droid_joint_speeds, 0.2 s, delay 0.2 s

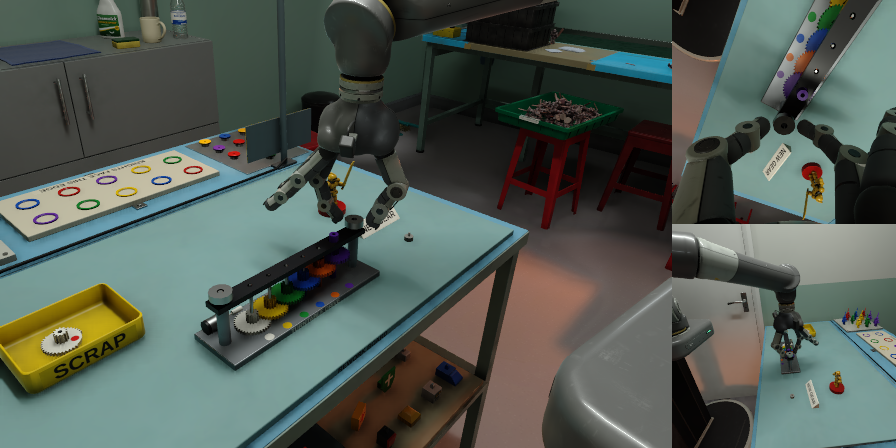R joints 55 63 81 109 -92 87 -14, 571 -1 119, 0 0 -100, 80 60 0, 34, tips 0 -30 176, 30 122 159, 0 28 178, -30 122 160. Torso joints 734. Base. Camera 34 471 493, 68 -55 -49, -62 -79 3

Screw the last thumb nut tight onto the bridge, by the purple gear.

[0.00, 0.00, -0.01, 0.01, 0.00, -0.03, -1.79, 0.78, 0.000, 0.000, 0.000, 0.000, 0.000, 0.000, 0.000, 0.000, 0.000, 0.000, 0.000, 0.000, 0.006, 0.000, 0.000, 0.00]
